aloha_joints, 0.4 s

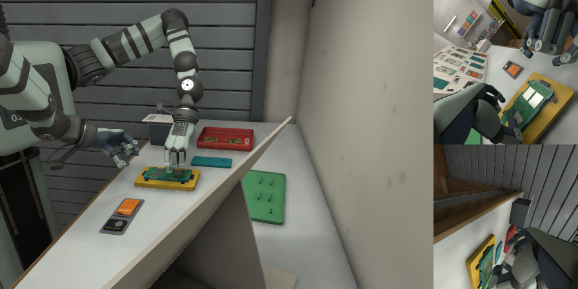R joints 124 5 51 142 4 52 -111, 333 86 55, 74 21 -64, -28 96 -1, 28, tips 13 11 90, 13 67 92, 5 37 62, -8 34 55. L joints 126 45 43 117 23 -19 -90, 431 118 39, -3 -2 -100, -24 97 -1, 22, tips 14 -15 90, 14 -64 92, 5 -36 62, -8 -34 55. Torso joints 670. Base. Camera 773 -390 376, -37 83 -41, 91 41 1
[2.198, 0.786, 0.757, 2.045, 0.404, -0.325, -1.563, 0.27, 0.014, -0.015, 0.090, 0.014, -0.064, 0.092, 0.005, -0.036, 0.062, -0.008, -0.034, 0.055, 2.158, 0.085, 0.885, 2.472, 0.066, 0.903, -1.932, 0.35, 0.013, 0.011, 0.090, 0.013, 0.067, 0.092, 0.005, 0.037, 0.062, -0.008, 0.034, 0.055, 0.670, 0.000, 0.000, 0.000]

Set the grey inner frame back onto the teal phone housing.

[2.114, 0.475, 0.803, 1.806, 0.362, -0.711, -1.866, 0.30, 0.014, -0.014, 0.090, 0.014, -0.065, 0.092, 0.005, -0.036, 0.062, -0.008, -0.034, 0.055, 2.158, 0.084, 0.885, 2.472, 0.067, 0.904, -1.931, 0.35, 0.013, 0.011, 0.090, 0.013, 0.068, 0.092, 0.005, 0.036, 0.062, -0.008, 0.034, 0.055, 0.670, 0.000, 0.000, 0.000]
